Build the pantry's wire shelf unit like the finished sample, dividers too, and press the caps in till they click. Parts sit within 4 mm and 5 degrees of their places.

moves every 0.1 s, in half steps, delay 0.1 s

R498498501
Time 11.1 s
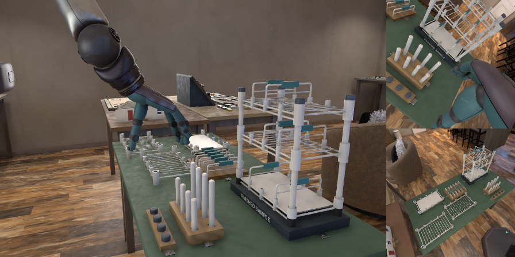C513 R480545411500600500587500550096t515488623i521606624m504606625r487607622l472604602e415421420

B502502499
B506506498
B513513496
B521520493
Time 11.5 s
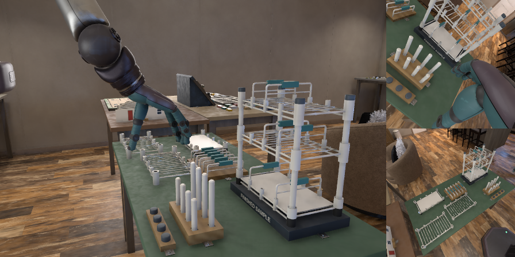C513 R481545412500600500587500549096t515488623i521606624m504606625r487607622l472604602e416421421

B528527491
B533533489
B538538487
B543542485
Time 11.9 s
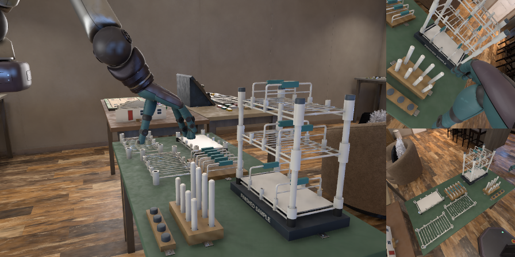C513 R484545425500600500588500547096t515488623i521606624m504606625r487607622l472604602e419421434

B546545484
B549548484
B551550483
B553551482
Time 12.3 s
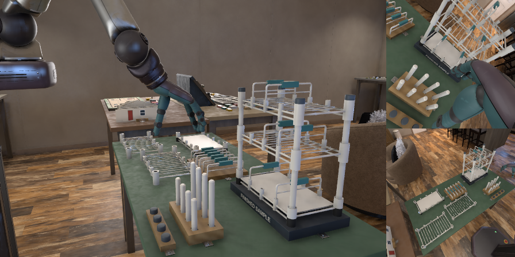C513 R491545444500600500590500543096t515488623i521606624m504606625r487607622l472604602e426421455

B553551482
B551550483
B549548484
B546545484
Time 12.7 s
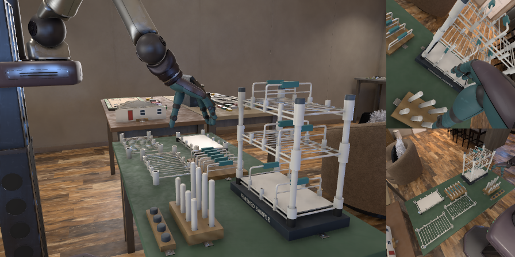C513 R500545465500600500592500538096t515488623i521606624m504606625r487607622l472604602e435421480

B543542485
B539538487
B534533489
B527527491
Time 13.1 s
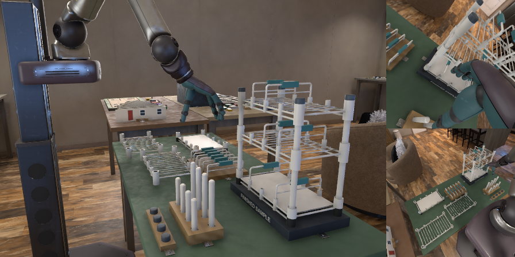C513 R507545482500600500594500534096t515488623i521606624m504606625r487607622l472604602e443421500

B521521493
B514514495
B507507497
R498500498
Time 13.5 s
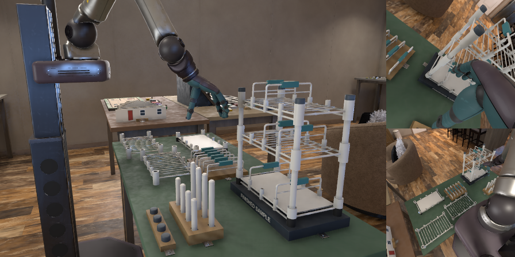C513 R511545490500600500595500532096t515488623i521606624m504606625r487607622l472604602e448421510

hold
hold
hold
hold
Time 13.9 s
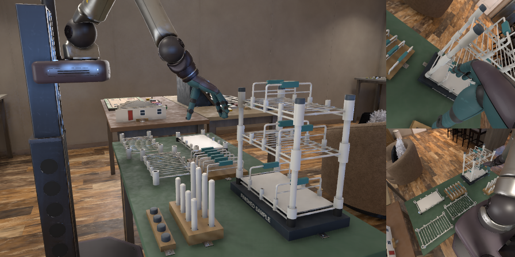C513 R511545489500600500595500532096t515488623i521606624m504606625r487607622l472604602e448421510

hold
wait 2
Rr500498500
Ri501500500m501500500r500475500l501490505
Ri502500500m502500500r501445484l504460505
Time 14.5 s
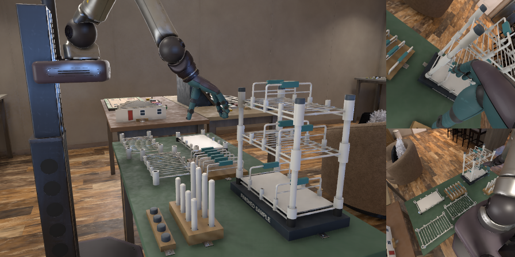C513 R511545489500600500595500532096t515488623i521606624m504606625r487606622l472604602e449421511

Ri502500500r502442458l507438483
Rr502464448l506450456
Rr501489467l503478457
Rr501499489l500499478
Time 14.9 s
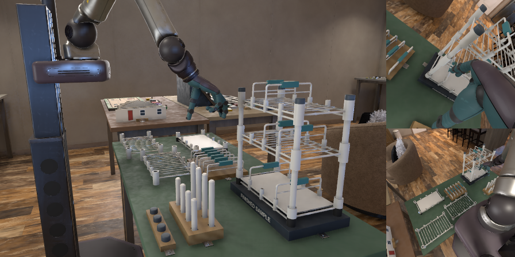C513 R511545489500600500595500532096t515488623i523605624m506606625r489541582l478540585e449421511

Rr501500498l500500494
R498496500t500506501i500491501m500493500r500500496l500501496
R494486495t500512501i500485501m500488500
R489484489t500513501i501487500m500488500
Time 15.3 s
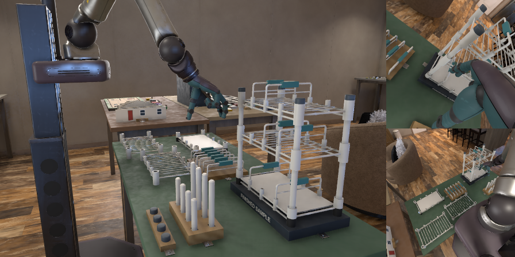C513 R511545489500600500595500532096t515489623i523603625m506604625r490540569l479538562e449421511

R481504472500498500500t500513500i501489500m500488500
R471538455500496500500t500513500i500488500m500488500
R462576438500494500500t500513500i500488500m500488500
R457600431500494500500t500512500i500488500m501488500
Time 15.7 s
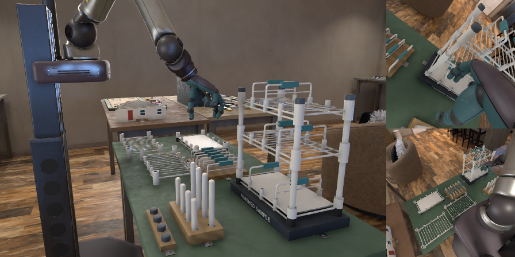C513 R509545486500600500594500533065t515507624i524585625m506588625r490540567l478539560e448422509

R455614429500492498500t500510500i500488500m501488500e503596420
R459618433t500509500i500495500m500488500e498602421
R465614448500494498500t500508500i500495500m500495500e497602431
R476602463t500503500m500496500e500592448
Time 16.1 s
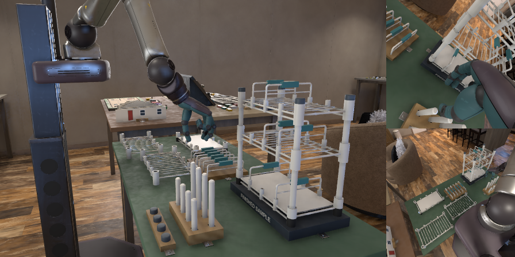C513 R503562475500600500593500537036t515520624i524570625m507572625r490540567l478539560e449436497

R486582480i500499500m500499500
R493560493498498500500t500506499i499496499m500495499r500501499l501500499
R496536498t500501500i500499500m500499500
Rt500507499i500496500m500496499r500500499l500500499
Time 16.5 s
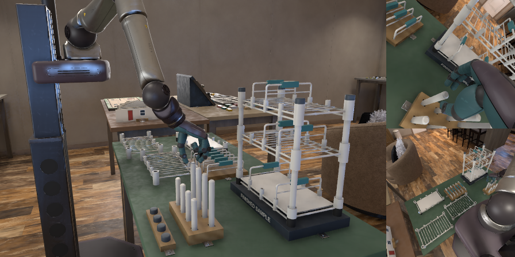C513 R500577470500600500592500538028t515525624i524568625m506568625r490540566l479539560e450449491

R498504500t500499500i500501500m500501500r500500501l500499500
hold
Rl500500501
hold
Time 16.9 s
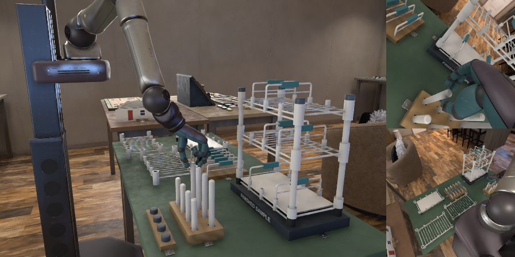C513 R500579470500600500592500539025t515527624i523567625m506567625r490540566l479539559e450451490

hold
Rr500500499
R496496502
hold
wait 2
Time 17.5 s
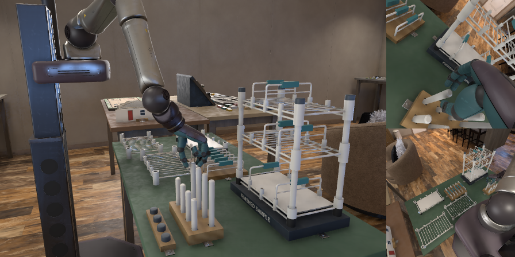C513 R500579470500600500592500539027t515526624i523567625m506568625r490540566l478539560e450450490

Rm500499500
R498500502t500504500i500496500m500496500
R498504502m500496500
R500506502t500504500i500496500m500495500
R500506502t500503500i500496500m500495500
R498504502t500503500i500496500m500495500
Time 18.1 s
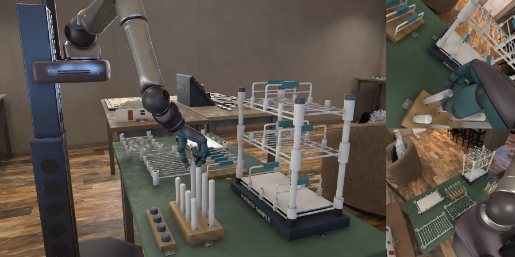C513 R500579470500600500592500539019t515530624i523563625m506563625r490540566l478539560e450451490

R498504502t500503500i500496500m500495500
Rt500503500i500496500m500495500
R498502502t500501500i500496500m500495500
R498502502i500500499m500499500
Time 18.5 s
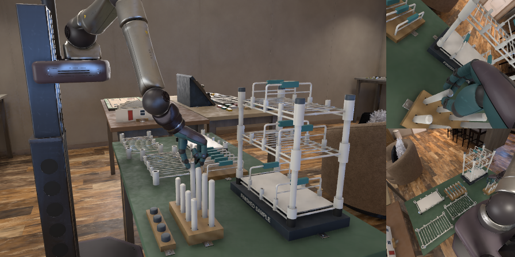C513 R500580470500600500592500539011t515532624i524559625m507557625r490540566l478539560e450452490

R498498502t500506498i500499499m500499498r500500499l501500499
R498486502t501511497i499498499m499498498r500500497l501500497
R498466502t501512497i499496499m499496498
R499438506t501510497i499495498r500500497l501500497
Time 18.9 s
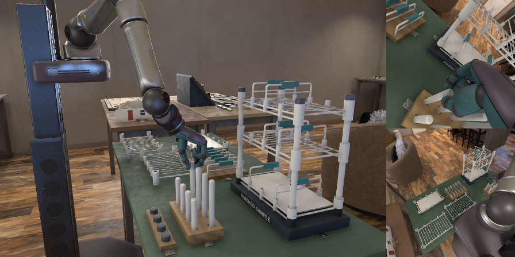C513 R500580470500600500592500539009t515534624i524559625m506557625r490540565l479539559e450451490

R500416516500498500500i499493498m500495498r500500497
R505408547500494500500l501500498e492416535
R509414583500490500500r500500497l500500498
R514434616502488500500
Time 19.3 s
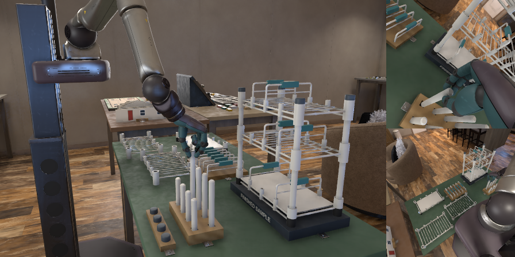C513 R500569472500600500592500540008t515535624i524559625m506555624r490540561l479539556e449442494

R516456634500486500500r500501497l500500498
R519474645500486500500
R518486649500484500500m500497499r500501498l500501498e511468543
R518492651500484500500
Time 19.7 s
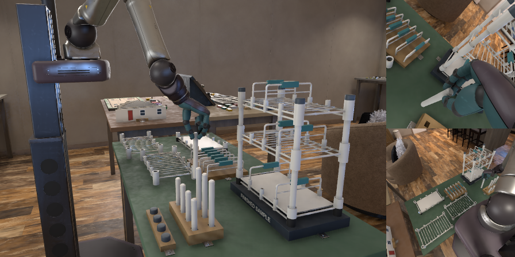C513 R503561491500600500589500546008t515535624i524559625m506555624r490541558l479539553e450431502

R518494651502484500500
R518494649502484500500r499501499l500501499
R518496649502482500500e522492541
R518496649500482500500e524496539
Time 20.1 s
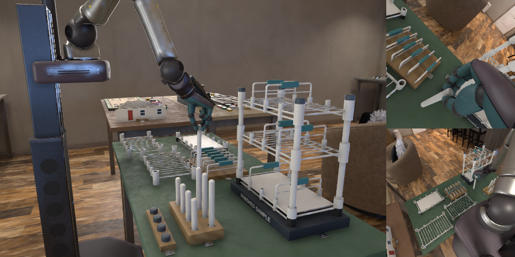C513 R506560515500600500585500553008t515535624i524559625m506555625r490541557l478541552e453427508

R518496649500482500500r500502499l500501499
R516496649500482500500
R514496650500482500500
R514496650500480498500
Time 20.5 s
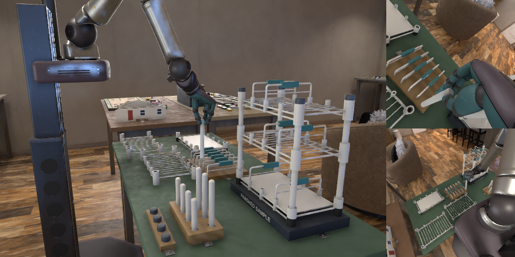C513 R510560538500600500579500561008t515535624i524559625m506555625r490543556l478542551e457427515

R514496650500480498500
R512496650500480498500e532512558
R512496650500480500500
R510496650500480500500
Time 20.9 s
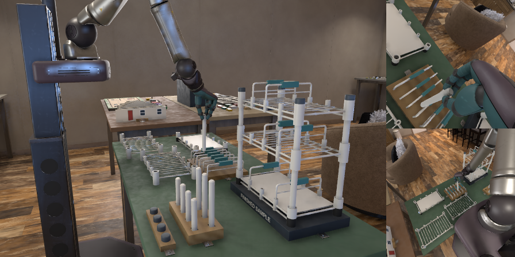C513 R512560562500600500572500570008t515535624i524559625m506555625r490544556l478542550e462428524

R510496650500480500500
R508496650500480500500
R506496648500482498500e525518583
R504496649502482498500e521516601
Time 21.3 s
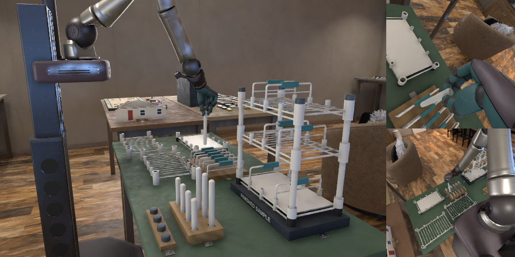C513 R514559586500600500564500577008t515535624i524559625m506555625r490544556l478542550e467430535

R504496649502482498500t500509498i498492498
R502496649500480500500
R500496649500480500500
R498494649500480500500
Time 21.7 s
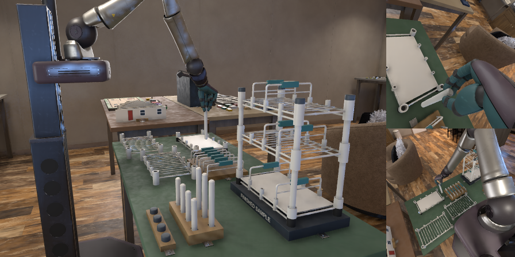C513 R515559609500600500556500583008t515534624i523558626m506555625r490544556l478542550e469433551

R496494650500482500500
R496494648500482500500
R494496650500484500500e465528639
R494496648500484498500
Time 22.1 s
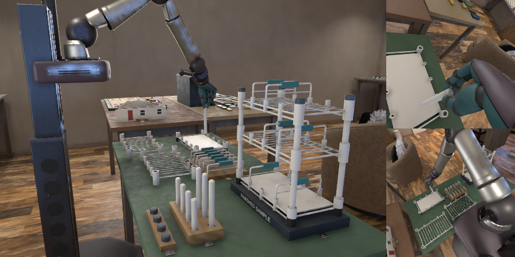C513 R515559633500600500546500589008t515534624i523558626m506555625r490544556l478542550e466434576

R492496648500484498500
R492496648502484498500
R490494648502484500500
R492494648502486500500
